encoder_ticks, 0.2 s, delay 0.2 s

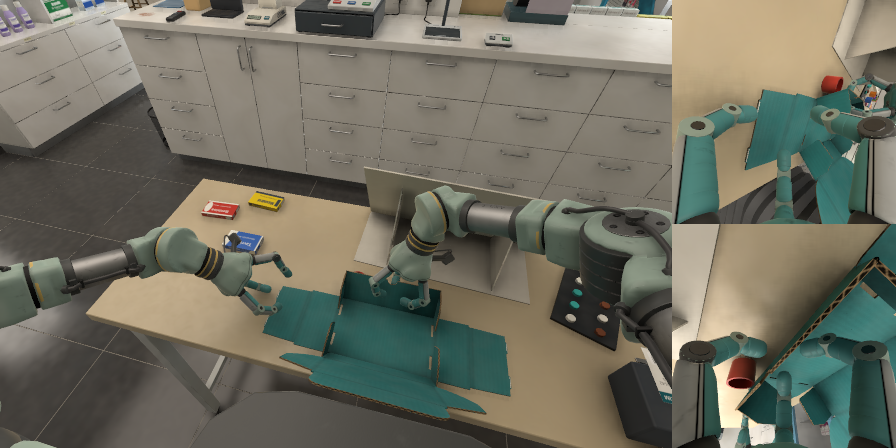R joints 81 9 -114 63 -88 72 28, 523 -10 33, -20 21 -96, -98 0 21, 40, tips 0 -29 132, 24 14 133, -24 14 133. L joints 39 62 -65 99 -91 45 -37, 468 242 48, 26 -65 -71, 68 -40 62, 67, tips 0 41 143, 36 -21 143, -35 -20 143. Torso joints 482. Base. Camera 106 21 669, 68 16 -72, 23 -97 0
2965,2154,753,2766,1045,2865,2364,40,0,-29,132,24,14,133,-24,14,133,2494,2754,1305,3178,1011,2556,1628,67,0,41,143,36,-21,143,-35,-20,143,482,0,0,2048

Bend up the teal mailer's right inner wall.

2965,2154,753,2766,1045,2865,2364,32,0,-33,134,17,10,133,-16,9,133,2494,2754,1305,3178,1010,2556,1628,67,0,42,143,36,-21,143,-35,-20,143,482,0,0,2048
